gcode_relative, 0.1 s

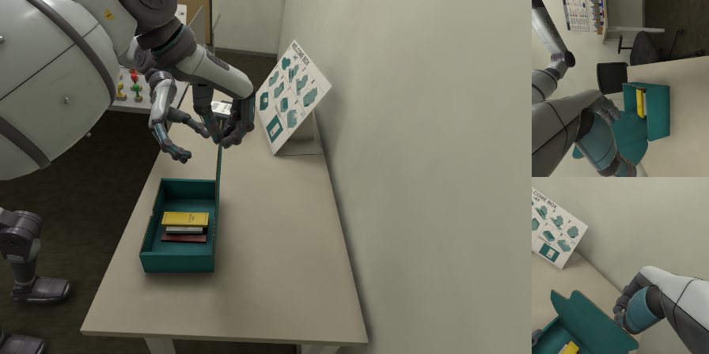R 801 -44 1070, -1 0 -100, 98 22 0, 0, tips 21 50 152, 30 65 155, 6 63 154. L 711 125 917, 79 -30 -53, 35 94 0, 91, tips 21 -2 153, 29 -113 155, 5 -113 155. Base. Camera 840 -500 1384, 9 74 -67, 99 -2 11

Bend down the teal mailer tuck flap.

T2 G91 G1 X-0.3 Y0.5 Z-0.5 A0.0 B0.0 C0.0 S90.5
M100 (base) -0.1 -4.5 0.0
